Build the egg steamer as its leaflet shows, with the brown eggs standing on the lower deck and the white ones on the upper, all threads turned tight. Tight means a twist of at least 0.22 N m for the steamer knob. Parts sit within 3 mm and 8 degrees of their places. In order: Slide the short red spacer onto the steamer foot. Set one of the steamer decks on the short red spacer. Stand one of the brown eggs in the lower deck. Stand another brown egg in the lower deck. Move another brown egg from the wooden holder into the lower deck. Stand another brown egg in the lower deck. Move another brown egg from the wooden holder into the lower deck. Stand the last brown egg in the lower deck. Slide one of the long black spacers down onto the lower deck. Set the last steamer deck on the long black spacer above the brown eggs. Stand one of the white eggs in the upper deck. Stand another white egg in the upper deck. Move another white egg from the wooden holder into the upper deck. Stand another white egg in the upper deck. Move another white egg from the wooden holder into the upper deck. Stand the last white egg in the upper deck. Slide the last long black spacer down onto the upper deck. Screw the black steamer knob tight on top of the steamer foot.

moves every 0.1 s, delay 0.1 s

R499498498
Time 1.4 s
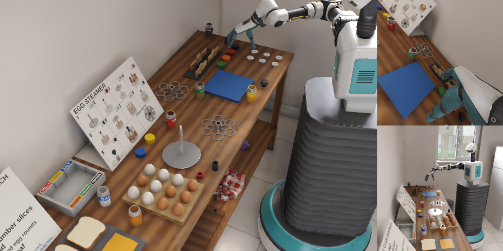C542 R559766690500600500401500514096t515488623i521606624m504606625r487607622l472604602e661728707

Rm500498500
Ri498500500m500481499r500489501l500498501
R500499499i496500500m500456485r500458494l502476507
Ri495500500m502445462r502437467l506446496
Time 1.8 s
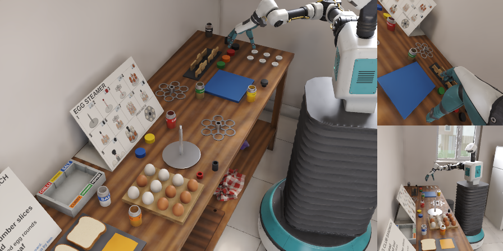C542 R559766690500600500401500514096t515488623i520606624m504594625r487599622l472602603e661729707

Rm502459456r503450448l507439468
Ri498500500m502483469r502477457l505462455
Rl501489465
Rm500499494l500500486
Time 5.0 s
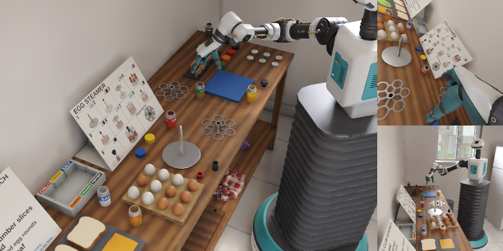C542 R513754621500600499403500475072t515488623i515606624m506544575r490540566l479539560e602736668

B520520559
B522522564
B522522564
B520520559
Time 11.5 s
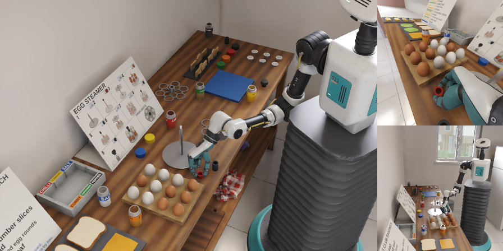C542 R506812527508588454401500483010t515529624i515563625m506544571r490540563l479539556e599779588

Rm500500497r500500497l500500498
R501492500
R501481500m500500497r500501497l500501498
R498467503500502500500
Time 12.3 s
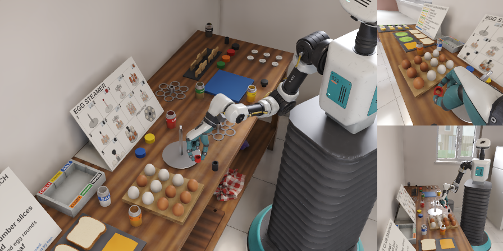C542 R504790532504588453400500491010t515529624i515563625m506544563r490541557l478541551e593776595

R485442526500512500500m500501499r499501499l500501499
R484448527500513500500
R485459526500513500500
R485469526500513500500
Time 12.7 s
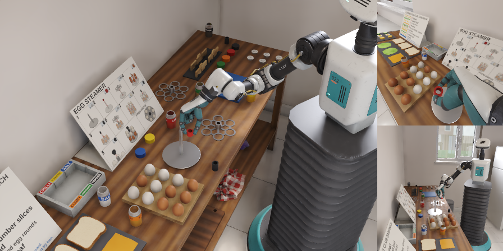C542 R496767544496588453400500510010t515529624i515563625m506545562r490542556l478542551e576763613

R486483524500512500500
R487495521500510500500
R490506516500508500500
R494512509500505500500
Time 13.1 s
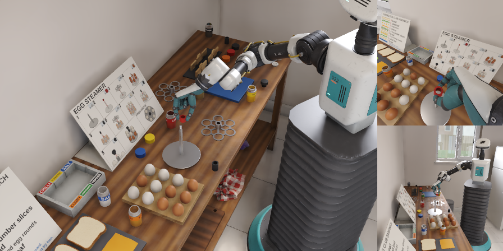C542 R490761554488588455403500526010t515529624i515563625m506545562r490542556l478542551e568742631

R497512503
R499509500500501500500
R500505499
R501502499
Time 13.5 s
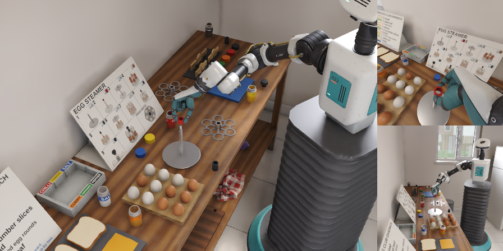C542 R488766556487588454404501529010t515529624i515563625m506545562r490542556l478542551e571744631

hold
hold
R500500498
R499506498
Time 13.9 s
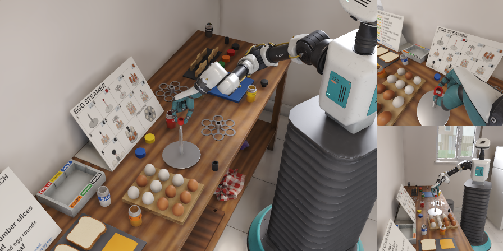C542 R488767556487588455404501529010t515529624i515563625m506545562r490542556l478542551e571745630

R498512498
R499516498
R500517498
R501519499
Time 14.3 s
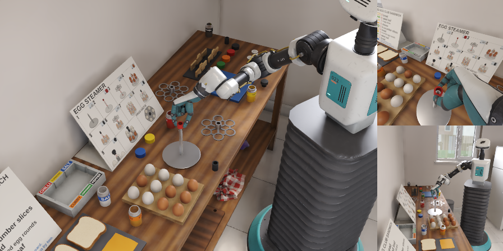C542 R488773556487588455404501529010t515529624i515563625m506545562r490542556l478542551e574752626

R501520499
R501526499
R501533499
R501539499
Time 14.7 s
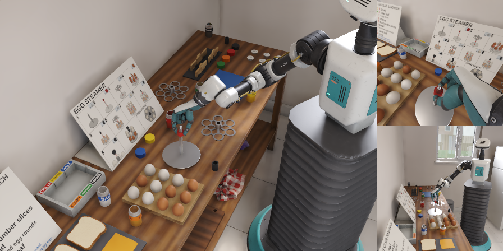C542 R488784556487588455404501529010t515529624i515563625m506545562r490542556l478542551e580760620

R500541499
R501540500
R501535499
R501525499
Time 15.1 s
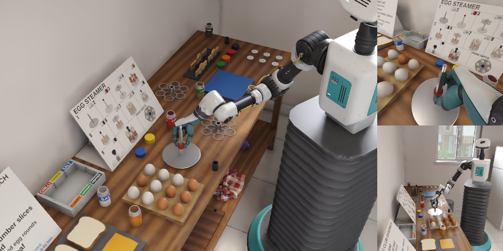C542 R488804556487588455404501529010t515529624i515563625m506545562r490542556l478542551e589770610

R500517499
R500511500
R501507500
R501502500
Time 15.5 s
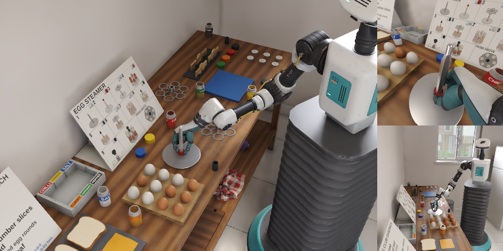C542 R488810556487588455404501529010t515529624i515563625m506545562r490542556l478542551e590771607

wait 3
Rt500509498i501493498r500501500
Rt500503499i500498499
Rt500499500i500501500r500499500
Rt500497500i500503500r500499500
Rt500495500i500504500
Rt500493500i500507500m500499505r500499504l501498503
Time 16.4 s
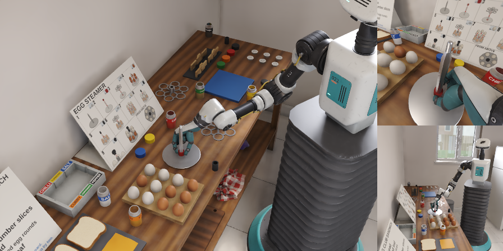C542 R488810556487588455404501529013t515528624i515566625m506545562r490542556l478542551e591771607

Rt500495500i500505500m500498507l500499503
Rm500499508r500499507l501498506
R501498500m500500506l500499503
R503491506m500500505r500500504l501498503
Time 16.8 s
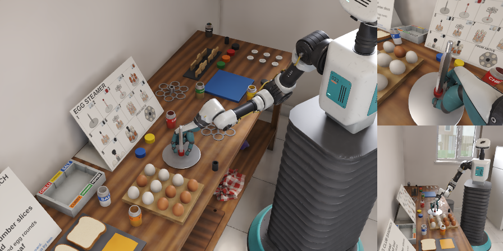C542 R488810556487588455404501529021t515522624i515572625m506543569r490541561l478541554e591771607

R506484514500501500500m500500502r500500502l501499503
R514481521499505501500m500500502r500500502
R522481524498510501500
R528484523497514501500r500500501l500500501
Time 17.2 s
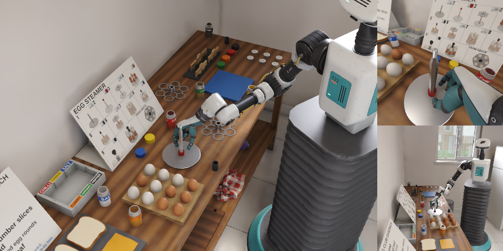C542 R492804564483588455406500535021t515521624i515572625m506543574r490540565l479539559e593763622

R530488521496516502500t500498500i500502500
R533490521496518503500
R536491521496520503500
R540492522495523504500
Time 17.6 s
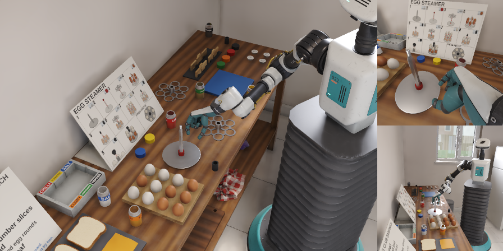C542 R503800572471585455416500554023t515520624i515574625m506543574r490540566l479539559e600755632

R544492524495526505500
R547492526495527505500
R547492526496527506500
R544493523497526506500
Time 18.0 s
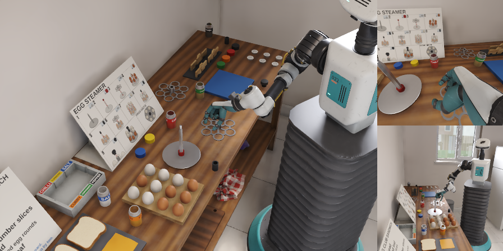C542 R521796584450579464441500581024t514519624i515574625m506543574r490540566l479539559e617751635

R540495520498524505500
R532497517499519505500
R525500513499515504500
R519502510499512503500
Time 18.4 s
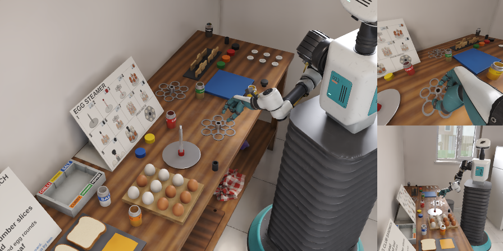C542 R537793594434573481472499596024t514519624i515574625m506543574r490540566l479539559e640753625

R515502507500509502500
R510503504500506501500
R506504502500504501500
R503503501500502501500
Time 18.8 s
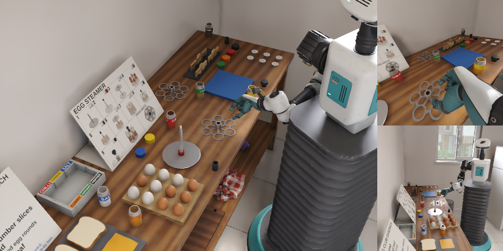C542 R544794598429570490486500599024t514519624i515574625m506543574r490540566l479539559e648753620

R501501500500501500500
R500500499
hold
R500499498
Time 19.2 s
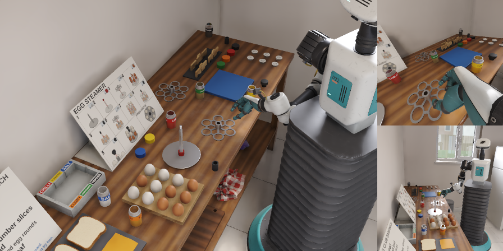C542 R545796599429570492488500599024t514519624i515574625m506543574r490540566l479539559e649753619

hold
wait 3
R499499498
hold
hold
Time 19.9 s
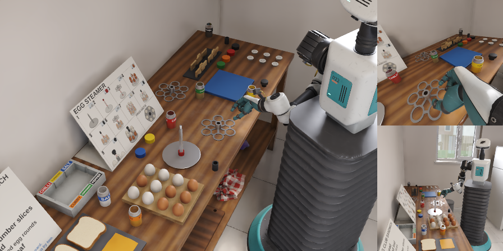C542 R545796599429570491488500599024t514519624i515574625m506543574r490540566l479539559e649753618

hold
R489505499
R477511499
R468519499
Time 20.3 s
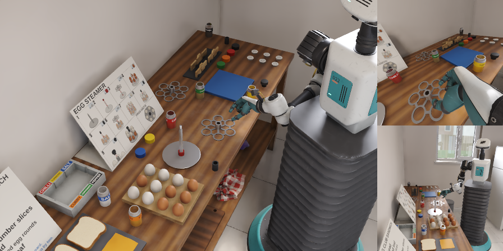C542 R542797599429570491488500599024t514519624i515574625m506543574r490540566l479539559e647755619

R465524498
R474524498
R488520499
R497513499
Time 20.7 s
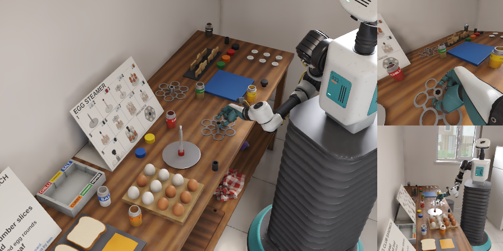C542 R529808599429570492488500599024t514519624i515574625m506543574r490540566l479539559e634762618

R500507499
R500503499
hold
hold
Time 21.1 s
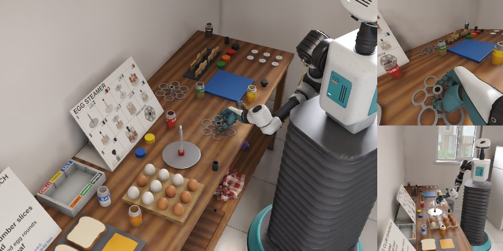C542 R529811599429570492488500599024t514519624i515574625m506543574r490540566l479539559e633763616

Rt501505500i500496500
hold
Ri500496500
Rt500504500i500496500
Ri500496500
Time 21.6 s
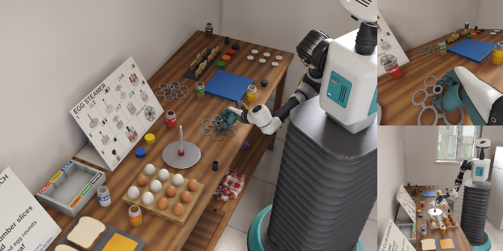C542 R529811599429570492488500599018t515524624i515570625m506543574r490540566l479539559e633764616

Rt500503500i500496500
Rt500503500i500496500
Rt500503500i500501500
Rt500504500
Rt500504499i500494499m500500499
Rt501510497i502487497m500500497r500500497l500501498
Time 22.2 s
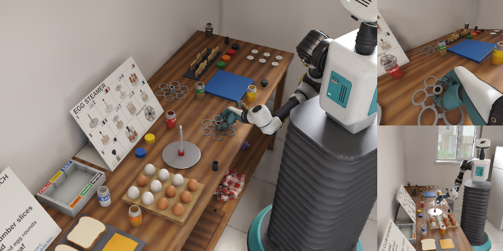C542 R529811599429570492488500599012t515529624i515568625m506543574r490540566l479539559e633763616

Rt501515495i502482495l501500497
Rm500500497r500500497l501501497
Rt501516495i502484495m500500497r500500497l501501497
Rm500500497r500500497
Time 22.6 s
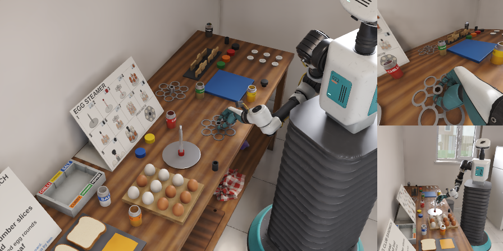C542 R529811599429570492488500599010t515529624i515565625m507544571r490540563l479539556e633764616

Rm500500497r500500497l500500498
Rm500500497r500501497l500500498
R500497499
R499487498m500500497r500501497l500501498
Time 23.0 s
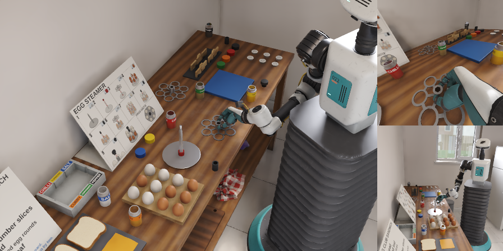C542 R529811599429570492488500599010t515530624i515565625m507544567r490541559l479540553e633764616

R498474496
R492460491500497500500
R485451484500494500500m500501498r500501499l500501499
R478447478500492500500
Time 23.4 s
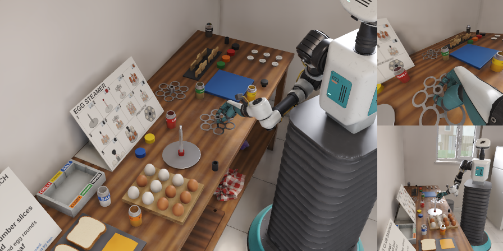C542 R527798596429570489485500599010t514530624i515566625m507544564r490541557l478541552e631762620

R474445473500490500500
R471448470500489500500
R468450467500487501500
R465454464500486501500
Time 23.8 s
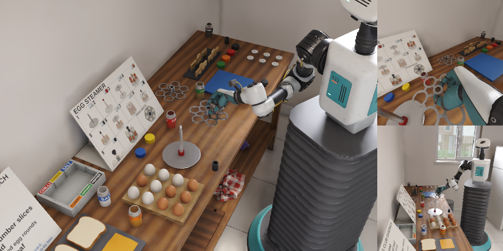C542 R513773582432569476467500594010t514530624i515566625m507545563r490542556l478542551e611766620

R464459462500486500500
R463467461500486500500
R464476462501486500500
R469488467500487501500
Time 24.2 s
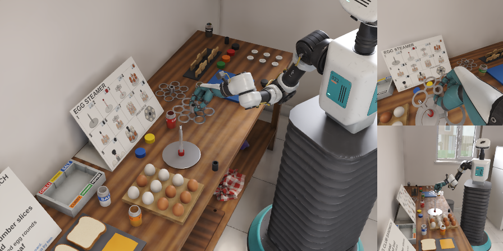C542 R499760568438570464450501587010t514530624i515566625m507545563r490542556l478542551e595772608

R474499472500489501500
R483509481500493501500
R490513488500495501500
R496512495
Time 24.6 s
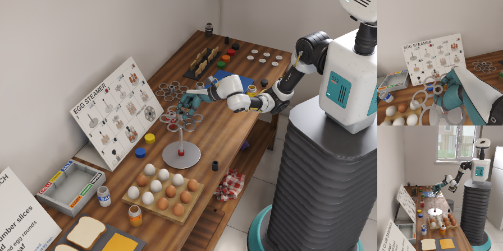C542 R489762557443570456438500579010t514530624i515566625m507545563r490542556l478542551e587775595

R500509498
R501505499
R501502499
R501500499500500500500
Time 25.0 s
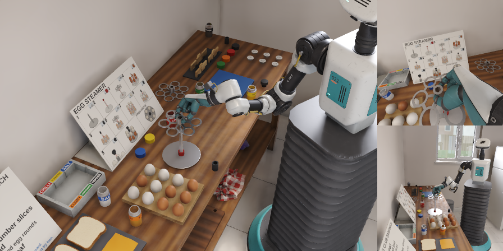C542 R488765556444569455437500578010t514530624i515566625m507545563r490542556l478542551e589775595

hold
Rt503515496r499501499
hold
hold
hold
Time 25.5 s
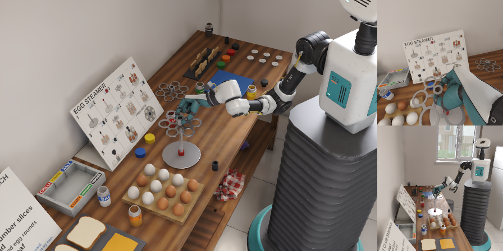C542 R488766556444569455437500578010t515530624i515565625m507545563r490543556l478542551e589776595

R502498500
hold
hold
hold
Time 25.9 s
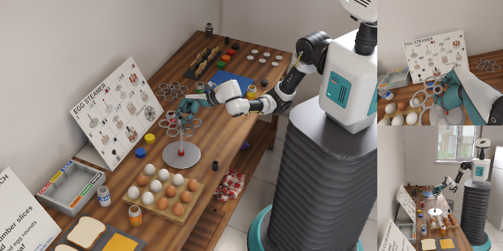C542 R489766556444569455437500578010t515530624i515565625m507545563r489543556l478542551e589775595

R502504499500501500500
R502510499500503500500
R502513499
R501514499
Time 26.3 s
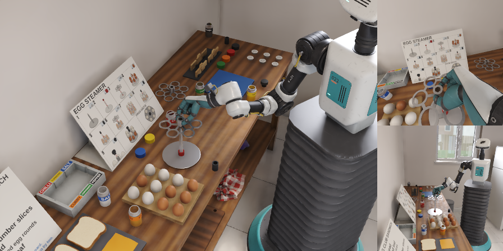C542 R489768556443569456439500579010t515530624i515565625m507545563r489543556l478542551e591776594

R501515499
R501515499
R501518499
R501523499
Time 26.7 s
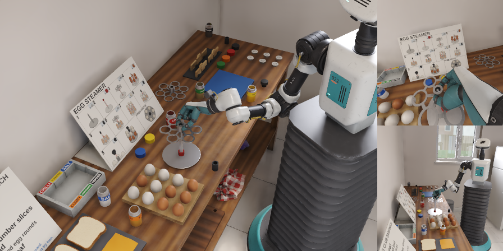C542 R489776556443569456439500579011t515530624i515565625m507545563r489543556l478542551e595777593

R501532500
R501538500
R502537500
R502533500
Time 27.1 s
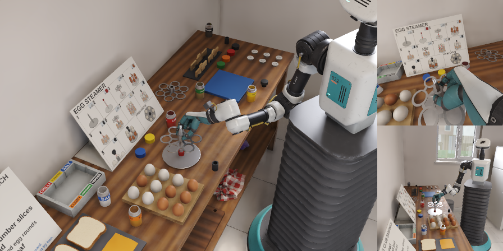C542 R489790556443569456439500579011t515529624i515565625m507545563r489543556l478542551e600778593

R501525500
R501517500
R501510500
R501506500
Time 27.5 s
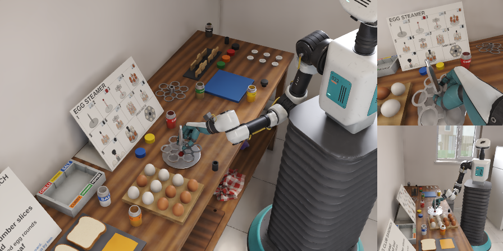C542 R489802556443569456439500579011t516529624i515565625m507545563r489543556l478542551e603778592

R502503500
hold
hold
R501498500
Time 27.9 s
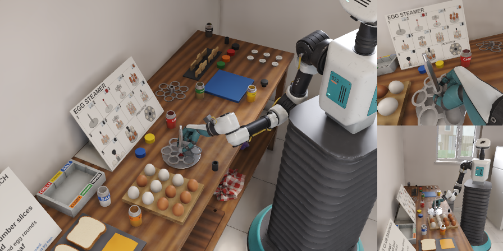C542 R489804556443569456439500579011t516529624i515565625m507545563r489543556l478542551e604779591

Rt501512497i502488497
Rt500504499i500496499
Rt500499500i500501500
Rt500497500i500503500
R501498499t500495500i500505500
Rt500493500i500506500m500499505r500498504l501498502
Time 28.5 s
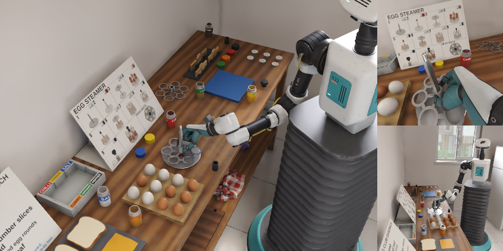C542 R489804556443569456439500579014t516527624i515567625m507545563r489543556l478542551e604779591

Ri500504500m500498507r500499504l501497503
Rt500497500m500498507r500498507l500499503
R501497500m499500506l500499506
R507490504m499501504r500500504
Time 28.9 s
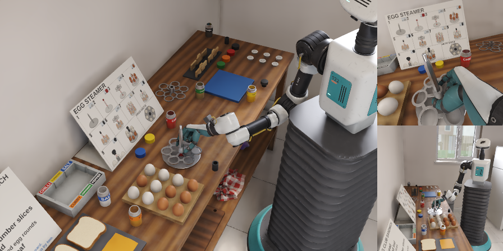C542 R489804556443569456439500579022t516521624i515573625m507543569r490541560l478539554e604779591

R514483509m500501503r500500502
R517480511r500500502l501500502
R516480510501498499500
R513486502503493497500m500500501
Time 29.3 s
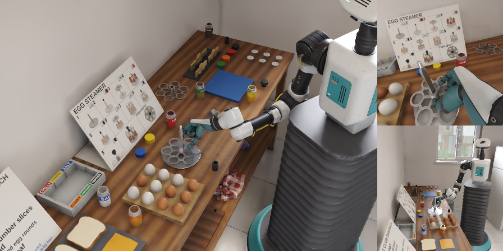C542 R494798560443569456439500579023t515521624i515573625m506543573r490540565l478539559e607777597

R510493493505487495500r500500501
R510496487507482493500
R511495484510477493500t500494500i500506500
R511494482511475493500t500493500i500507500
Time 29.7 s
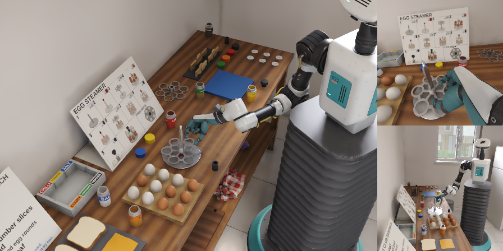C542 R499795558456576452426500567023t515521624i515573625m506543574r490540566l479539560e607775604

R511494480512474493500
R509493480512474494500
R507493480512474495500
R506494480512474497500
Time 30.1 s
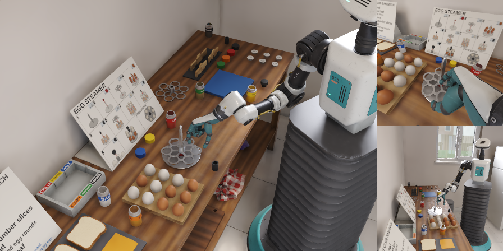C542 R505793550482587455406499535032t515514624i515580625m506543574r490540566l479539560e602774606

R505494480512475498500
R504494480512475499500
R503494480511476500500
R502494481511476501500
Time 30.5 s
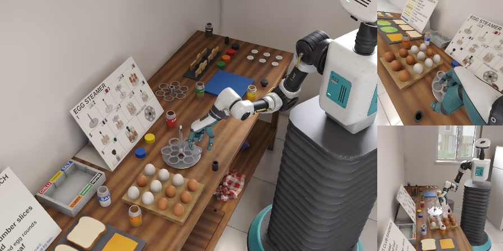C542 R508791542500595468400499497033t515514624i515580625m506543574r490540566l479539560e595775599

R501494480511475502500
R501494480511474504500
R500493479511474505500
R499493479510474506500
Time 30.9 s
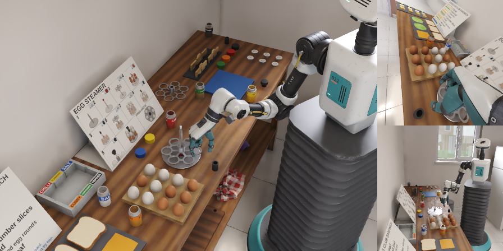C542 R508790535506599486408500460033t515514624i515580625m506543574r490540566l479539560e590777587

R499493479509473507500
R498493480509473508500
R497493480508473509500
R496493480507473509500
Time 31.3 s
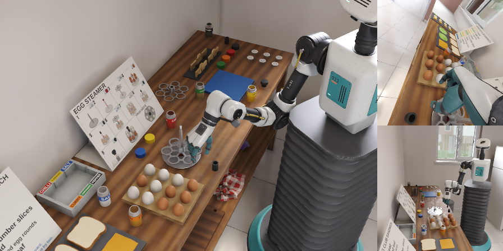C542 R507787526498600502431500427033t515514624i515580625m506543574r490540566l479539560e585778574

R496493480506473510500
R495493481505473512500
R495493481504473512500
R494493483503475511500
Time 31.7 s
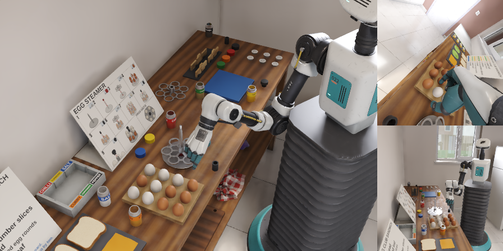C542 R504785518480598507466500406033t515514624i515580625m506543574r490540566l479539560e582776565

R494494485501477510500
R495495488500480509500
R497497491500484508500
R499500496500489506500
